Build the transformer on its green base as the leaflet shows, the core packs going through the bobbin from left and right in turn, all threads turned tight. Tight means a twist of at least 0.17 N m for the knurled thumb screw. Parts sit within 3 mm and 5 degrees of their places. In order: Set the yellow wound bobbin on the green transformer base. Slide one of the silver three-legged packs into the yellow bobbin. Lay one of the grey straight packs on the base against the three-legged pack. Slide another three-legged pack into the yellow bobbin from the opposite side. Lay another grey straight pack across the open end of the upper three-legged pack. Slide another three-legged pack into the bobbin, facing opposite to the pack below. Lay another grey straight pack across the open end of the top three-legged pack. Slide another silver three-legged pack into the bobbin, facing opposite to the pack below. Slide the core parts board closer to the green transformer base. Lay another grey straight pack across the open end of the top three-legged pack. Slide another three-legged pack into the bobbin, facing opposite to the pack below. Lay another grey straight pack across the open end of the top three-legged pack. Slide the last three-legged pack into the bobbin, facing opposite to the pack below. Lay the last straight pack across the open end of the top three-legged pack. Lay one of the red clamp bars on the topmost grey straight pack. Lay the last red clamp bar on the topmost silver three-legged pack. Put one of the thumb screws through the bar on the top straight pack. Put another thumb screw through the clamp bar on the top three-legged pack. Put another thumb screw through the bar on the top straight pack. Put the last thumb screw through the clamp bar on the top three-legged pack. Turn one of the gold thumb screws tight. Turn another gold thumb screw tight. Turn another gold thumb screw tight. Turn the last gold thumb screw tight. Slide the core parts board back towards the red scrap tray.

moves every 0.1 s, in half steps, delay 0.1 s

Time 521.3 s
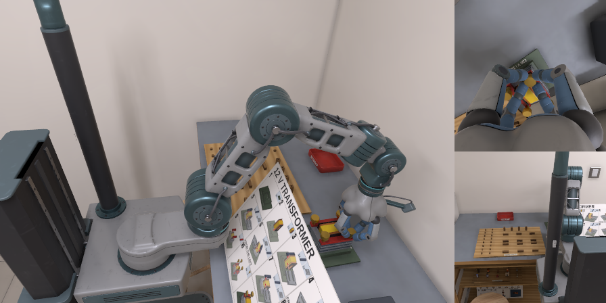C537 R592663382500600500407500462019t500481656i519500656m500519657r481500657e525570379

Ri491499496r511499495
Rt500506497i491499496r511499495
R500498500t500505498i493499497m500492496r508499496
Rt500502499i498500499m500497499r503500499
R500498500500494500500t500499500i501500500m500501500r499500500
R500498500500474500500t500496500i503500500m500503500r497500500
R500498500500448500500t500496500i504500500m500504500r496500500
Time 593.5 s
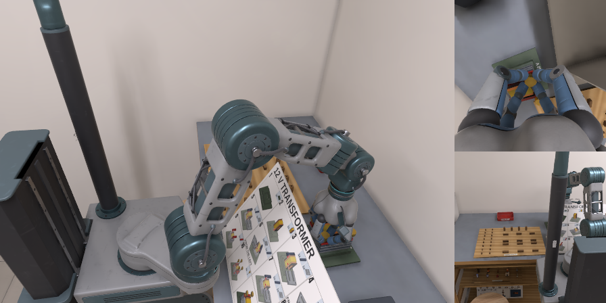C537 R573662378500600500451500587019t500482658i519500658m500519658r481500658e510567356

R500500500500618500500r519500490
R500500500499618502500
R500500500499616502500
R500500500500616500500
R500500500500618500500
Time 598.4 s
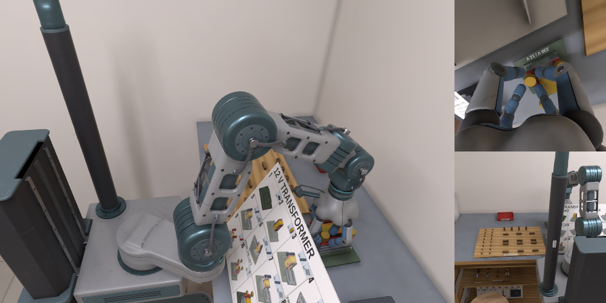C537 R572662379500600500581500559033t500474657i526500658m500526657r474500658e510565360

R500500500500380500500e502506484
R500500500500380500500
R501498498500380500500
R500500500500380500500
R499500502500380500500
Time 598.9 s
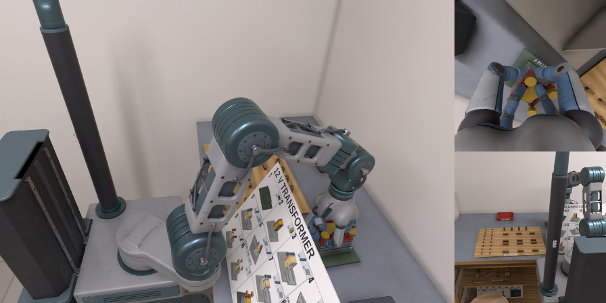C537 R572662378500600500474500597033t500474657i526500658m500526657r474500658e511567357

R500500500500382500500
R500500500500382500500
R500500500500382500500
R500498500501398498500
R500498500501420498500
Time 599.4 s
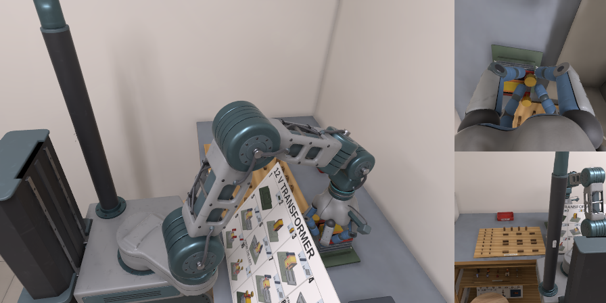C537 R573662378500600500406500534033t500474657i526500658m500526657r474500658e511567356

R500500500500454500500
hold
hold
hold
hold
hold
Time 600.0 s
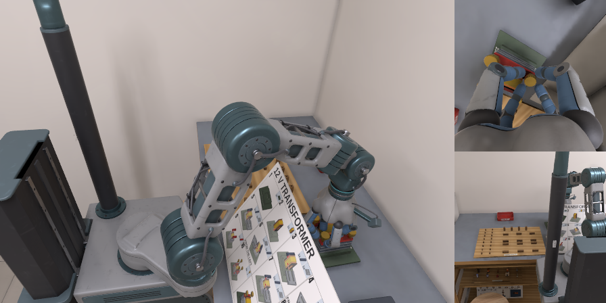C537 R573662378500600500400500506033t500474657i526500658m500526657r474500658e511568355

R500502500
hold
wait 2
R500500500500506500500t500512500i488500500m500489500r512500500
R500500500500516500500m500488500
R500500500500540500500t500509500i491500500m500491500r509500500
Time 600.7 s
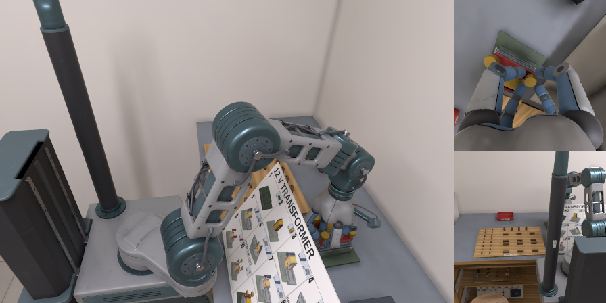C537 R573662378500600500400500508030t500476658i525500658m500525657r475500658e511568355

R500500500500568500500t500502498i495500497m500495497r505500497
R500502500500594500500t500507494i488500492m500488492r512500492
R500502500500610500500t500511492i482500488m500482488r518500488
R500500500500616500500i482500490m500483490r517500490
R500498500500618500500t500510495i483500491e499500502
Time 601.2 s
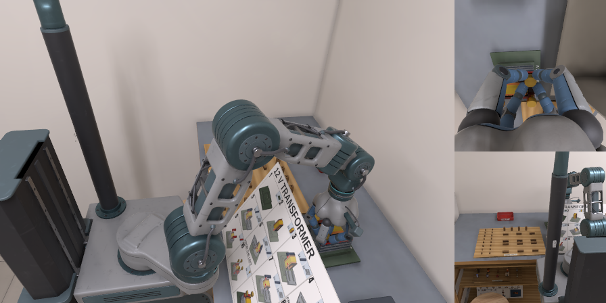C537 R573663378500600500426500568020t500481657i519500657m500520657r481500657e511567356

R500496500500618500500m500484492r516500492
R500496500500618500500
R499498502500618500500
R500498500500616500500
R502498501500616500500
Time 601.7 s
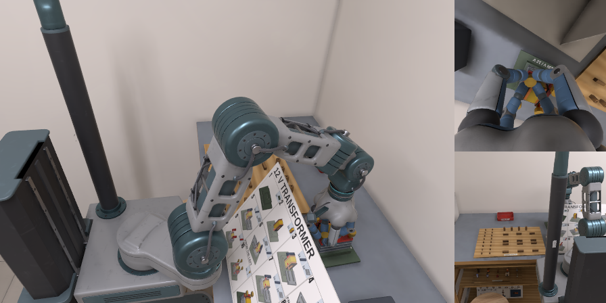C537 R572663378500600500524500597019t500481656i519500657m500519657r481500657e510566358

R502498501500618500500
R502496501500618500500
R502498501500618500500
R502498501500618500500
R502496501500616500500e499496504
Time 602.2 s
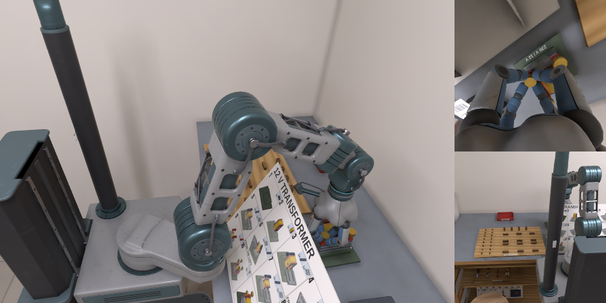C537 R572663379500600500597500525019t500481656i519500657m500519657r481500657e510565361

R502496501500616500500
R500498500500618500500
R500498500500618500500
R501496498500616500500
R501496498500616500500
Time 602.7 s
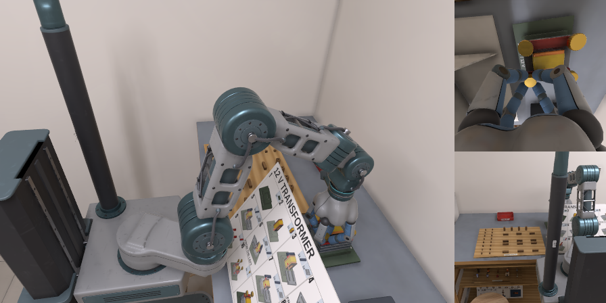C537 R572663379499600500569500427019t500481656i519500657m500519657r481500657e510565363

R500496500500618500500
R500496500500618500500
R500496500498618499500
R500496500498618499500e495498513
R500496500500614500500
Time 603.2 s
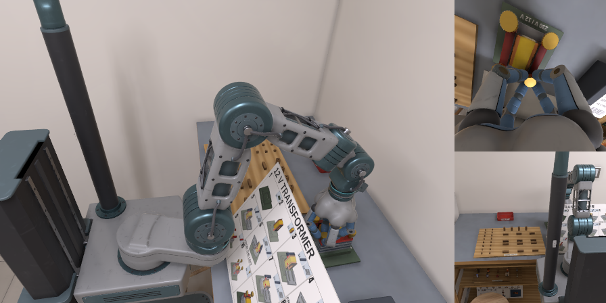C537 R572663379500600500469500405019t500481656i519500657m500520657r481500657e510564368

R500496500500598500500
R500496500500578500500
R500496500500546500500
hold
hold
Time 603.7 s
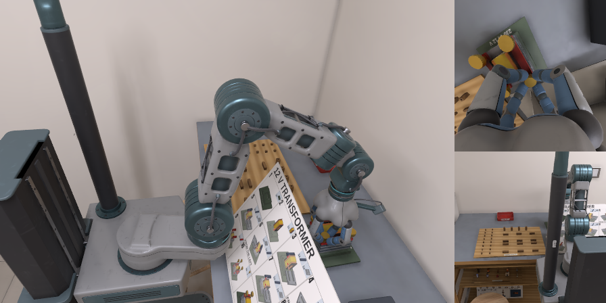C537 R573663379500600501411500454019t500481656i519500657m500520657r481500657e509564371

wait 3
R500494500t500509496m500483491
R500492500
hold
hold
R498500499
hold
hold
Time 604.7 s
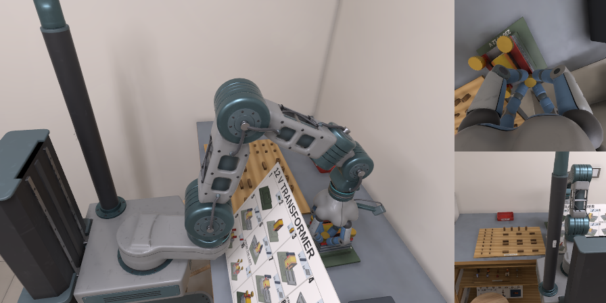C537 R573663379500600500411500455019t500481656i519500657m500519657r481500657e509564371

R500498500
Rt500505497i490500495m500490495r510500495
R500494500t500501499i498500499m500498499r502500499
R500492500500490500500t500498500i502500500m500502500r498500500
R500494500501468498500t500496500i504500500m500504500r496500500
R500496500501440498500t500496500i504500500r496500500
R500500500500410500500
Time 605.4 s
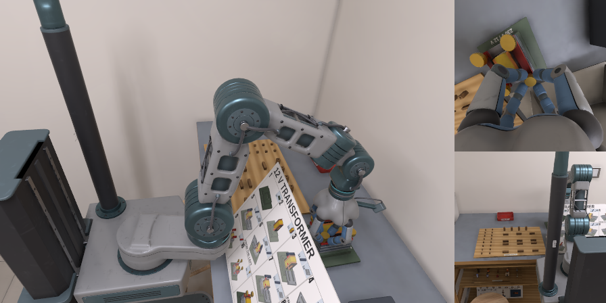C537 R573662379500600500416500446024t500479656i521500657m500522657r478500657e509564371

R500500500500388500500t500498500i503500500r498500500
R498500499500380500500t500498501m500502501r498500500
R498500499500380500500
R500500500500380500500i501500500
R500500500500380500500t500499500m500501500
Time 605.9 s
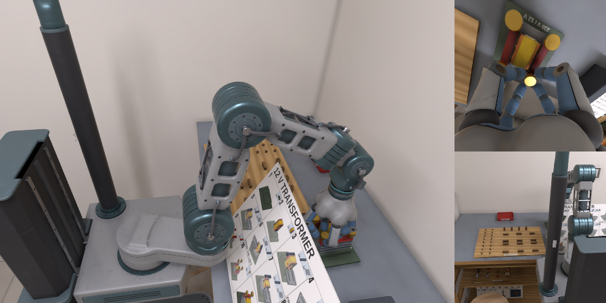C537 R572662379500600500497500400031t500475657i525500657m500525657r475500657e509564367

R500500500500380500500
R500500500500380500500e504504478
R500500500500382500500
R501500498500382500500
R500498500500380500500
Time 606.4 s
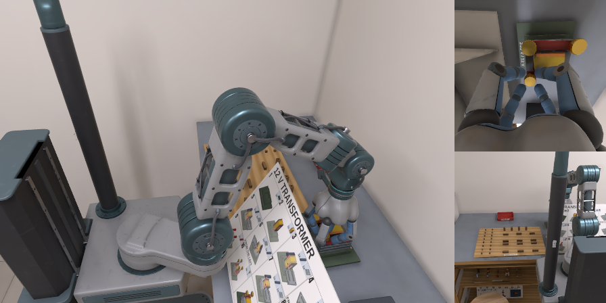C537 R572662379500600500587500451033t500474657i526500657m500526657r474500657e510565362

R500500500500380500500
R500500500500380500500
R500500500500380500500
R500500500500380500500
R500500500500380500500
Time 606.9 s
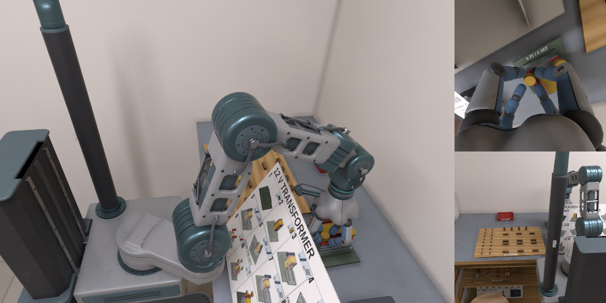C537 R573662379500600500583500555033t500474657i526500657m500526657r474500657e510565360

R500500500500380500500
R500500500500380500500
R500500500500380500500
R500500500500380500500
R500500500500380500500
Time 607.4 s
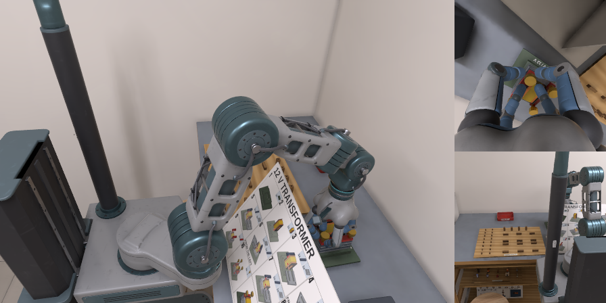C537 R573662379500600500489500599033t500474657i526500657m500526657r474500657e511566357

R500498500500382500500
R500498500501382498500
R500500500501388498500
R498500499500404500500
R500500500500430500500
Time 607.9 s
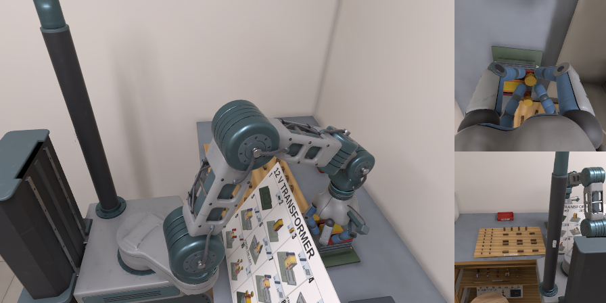C537 R573662379500600500408500538033t500474657i526500657m500526657r474500657e511567356

R500500500500464500500
R500500500
hold
R500500500500500500500
hold
Rt500503500i497500500m500497500r503500500
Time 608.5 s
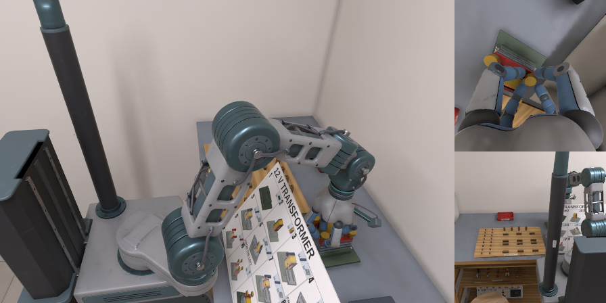C537 R572662379500600500400500506033t500474657i526500657m500526657r474500657e511567355

R500500500500506500500t500511500i488500500m500488500r511500500
R500500500500512500500t500511500r511500500
R500500500500536500500t500502499i497500499m500497499r503500499
R500500500500564500500t500505496i490500494m500490494r509500494
R500502500500590500500t500511492i481500487m500481487r519500488e500502500
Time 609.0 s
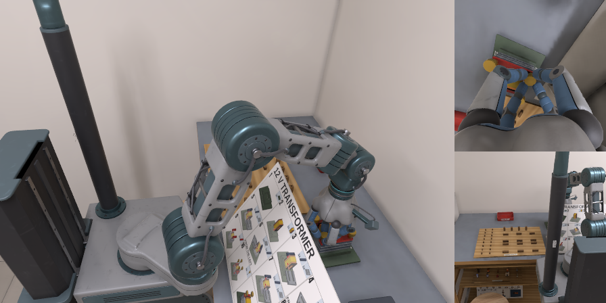C537 R572662378500600500403500525022t500480658i520500658m500520658r479500658e511567355

R500500500500606500500t500515491i476500485m500476485r523500486
R500498500500614500500t500513493i477500487m500477487
R500496500500618500500i478500487m500478487
R500496500500618500500r521500488
R500496500500618500500
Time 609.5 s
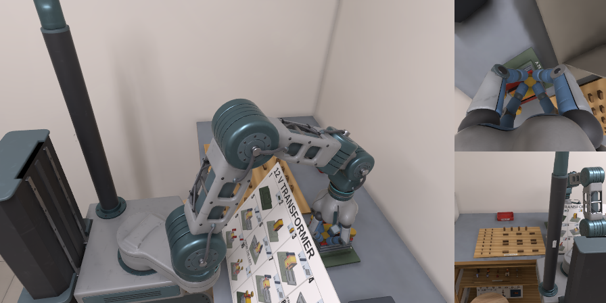C537 R572662379500600500467500595019t500481656i519500656m500519656r481500656e510567356

R500496500500616500500
R500496500500616500500
R500496500499618502500
R500496500499618502500e502498505
R500496500500618500500
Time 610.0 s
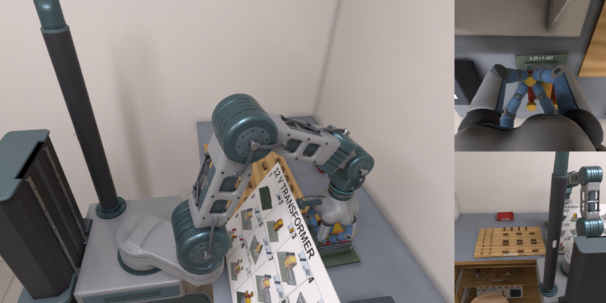C537 R572662379500600500567500574019t500481656i519500656m500519656r481500656e510566359

R500496500500618500500
R500496500500618500500
R500496500500616500500
R500496500500616500500
R500496500500618500500
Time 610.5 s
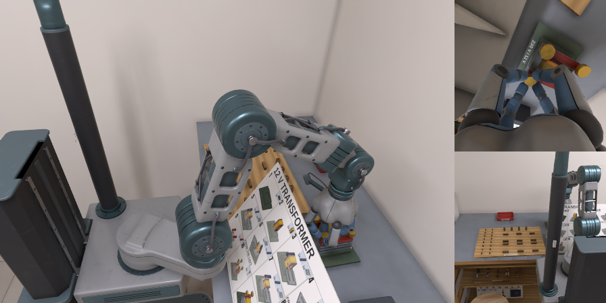C537 R572662379500600500597500477019t500481656i519500656m500519656r481500656e510565361

R500496500500618500500
R500496500500616500500
R500496500500616500500e497498508
R500496500500618500500
R500496500500618500500
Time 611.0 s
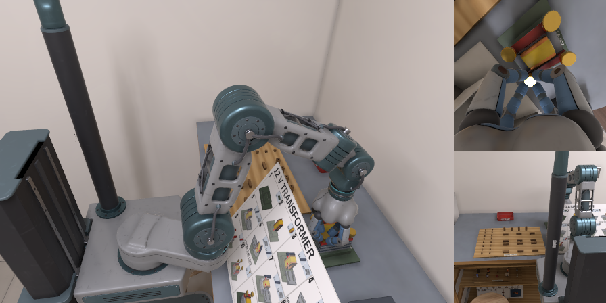C537 R572662379500600500527500404019t500481656i519500656m500519656r481500656e510564365

R500496500500618500500
R500496500500618500500t500509496i483500491m500483491r516500491
R500496500498616499500t500507497i485500492m500485492r514500493
R500496500498604499500t500509496i483500491m500483491r517500491
R499496502500586500500t500511495i480500489m500480489r520500489
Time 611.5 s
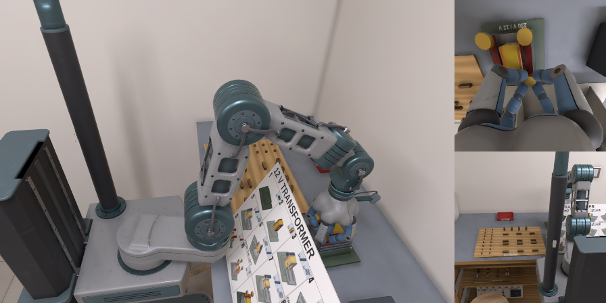C537 R572662378500600500430500429020t500481656i519500656m500519656r480500656e509564370

R499498502500554500500i481500489
hold
Rt500512493i479500487m500478487r522500487
R500498500t500512494
Ri479500488
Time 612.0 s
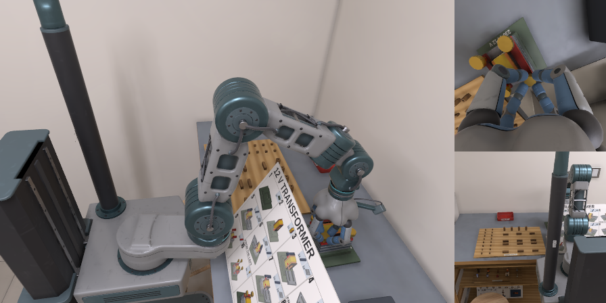C537 R572662378500600500411500454019t500481656i518500656m500519656r481500656e509564372

R500498500500502500500t500507497i487500493m500486493r514500493
Rt500501499i498500499m500498499r502500499
Rt500498500i502500500m500502500r498500500
Rt500496500i504500500m500504500r496500500
R500498500t500492500i509500500m500508500r492500500
Rt500483501i518500500m500518500r483500500
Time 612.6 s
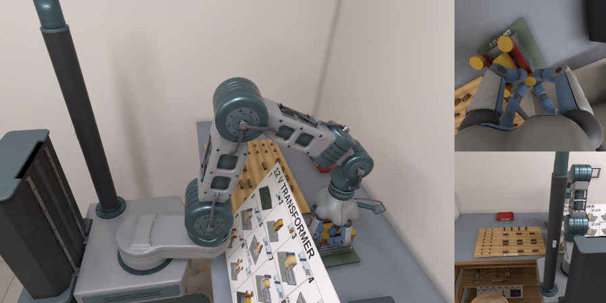C537 R573662378500600500411500455025t500478656i521500656m500522657r478500656e509564372

Rt500486501i515500501m500515501r486500501
Rt500491501i510500501m500510501
hold
Rm500501500
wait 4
R500498500
R500492500
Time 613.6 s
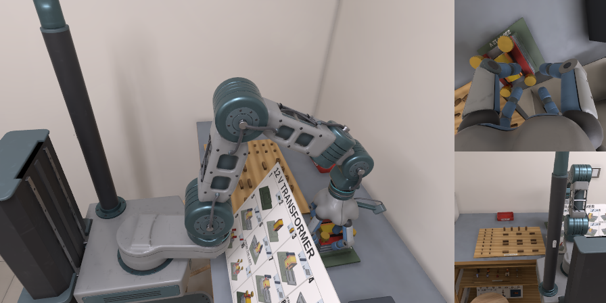C537 R573662378500600500411500455055t500463657i537500657m500537657r463500657e509564372

R499480502
R499464502e484496492
R499454510500496500500
R494458530500488500500
R486466559500476500500
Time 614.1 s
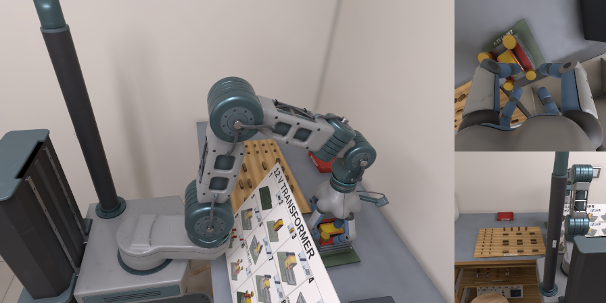C537 R572655379500600500411500454055t500463657i537500657m500537657r463500657e506563371

R474474584500466500500
R465482598500458500500
R457492604500454500500
R450498605500452500500
R444504603499450502500
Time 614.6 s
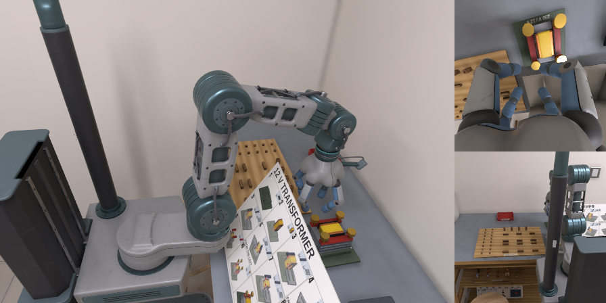C537 R565649401501600500430500429055t500463657i537500657m500537657r463500657e500562377

R439508599501450503500
R434514596502450501500e487500519
R429518592502452501500
R425524586500452500500
R423530581500452500500
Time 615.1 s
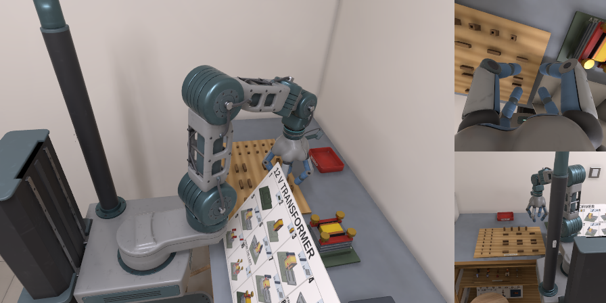C537 R548652427500600500468500405055t500463657i537500657m500537657r463500657e496562384

R421536574502454501500
R422542564502460501500
R433548551500466500500
R447550536500474500500
R464546523502484501500
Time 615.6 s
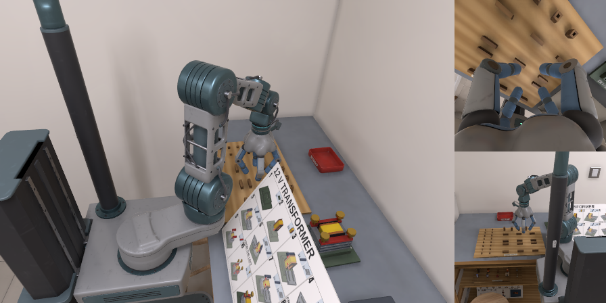C537 R527664446501600499510499400055t500463657i537500657m500537657r463500657e493562395

R479538512502492501500
R492526506502496501500
R497516501
R501508498
R501504498500500500500
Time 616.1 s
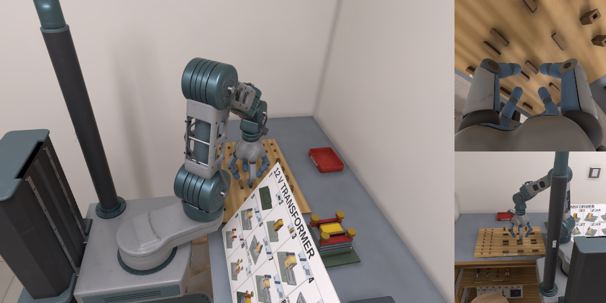C537 R523671449500600500516500401055t500463657i537500657m500537657r463500657e494563398

hold
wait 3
R500500500
R500502500
hold
R500502500
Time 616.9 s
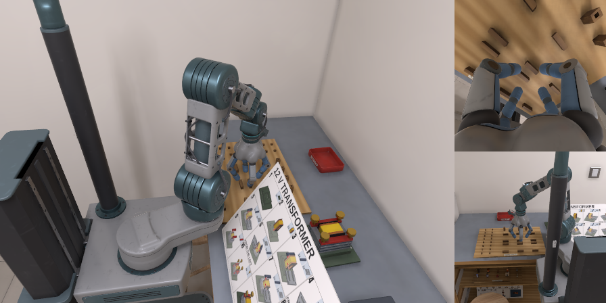C537 R523672449500600500516500401055t500463657i537500657m500537657r463500657e494563399

hold
hold
R496514505
R493528508499498502500
R493534508
R496532505
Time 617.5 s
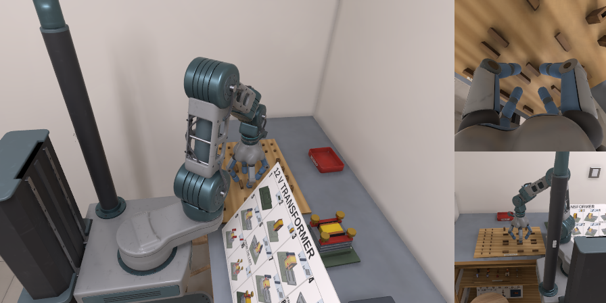C537 R522675450500600500516500401055t500463657i537500657m500537657r463500657e495563401

R497524501
R498516499
hold
R500502500
hold
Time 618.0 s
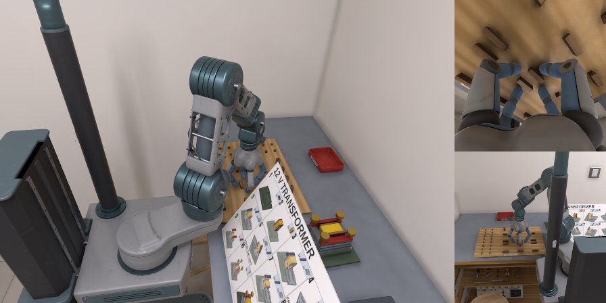C537 R522681450499600500517500401055t500463657i537500657m500537657r463500657e497564405

R500500500
hold
Rt500511500i488500500m500488500r512500500
R500500500501500498500
Rt500511500i489500500m500489500r511500500
Rt500504498i492500497m500492497r508500497
Rt500509495i482500491m500484492r518500491
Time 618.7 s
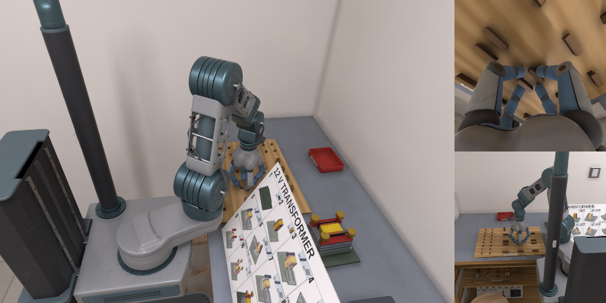C537 R522680450500600500517500401033t500474657i529500658m500526657r471500658e497564405

Rt500515492i471500484m500475486r529500484
Rt500515492i469500483m500477486r530500483
Rt500509495m500486491r530500483
R501498503t500502499i470500483m500496498
R504498508t500496502i477500488m500505503r523500488
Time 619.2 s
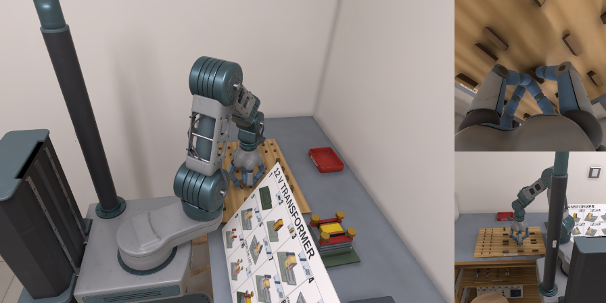C537 R522681450500600500517500401000t500489649i528500657m500504645r473500657e497564405

R507498515t500491505i486500494m500513508r514500494
R510498525t500486506i496500498m500520510r505500498
R514498533t500495502i485500493m500508504r515500493
R516498539t500507496i474500486m500490494r527500486
R519498543t500514493i470500483m500480488r532500483
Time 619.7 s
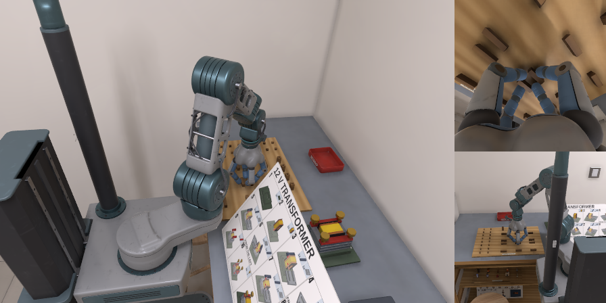C537 R524681455500600500517500401021t500478654i527500657m500518653r472500657e499566411

R518498545m500484490r531500483
R518498545t500504498m500493496
R518498545t500499500i474500486m500501501r528500485
R520498545t500494503i482500492m500509505r519500491
R518498545t500489506i491500497m500516509r510500496
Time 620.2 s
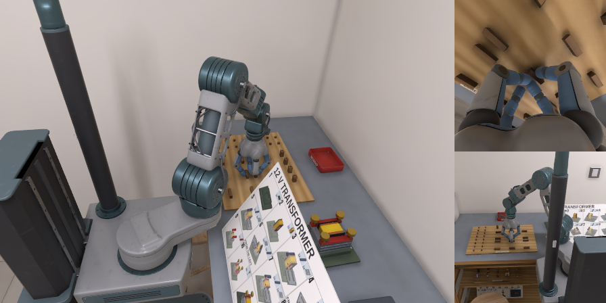C537 R528681465500600500516500401000t500488649i527500656m500504645r472500657e501569418

R518498540t500490505i492500497m500515508r509500496
R515498535t500501500i480500491m500499500r522500490
R513498530t500512493i470500483m500483489r532500482
R510498525r532500483
R509498518t500507496m500489493
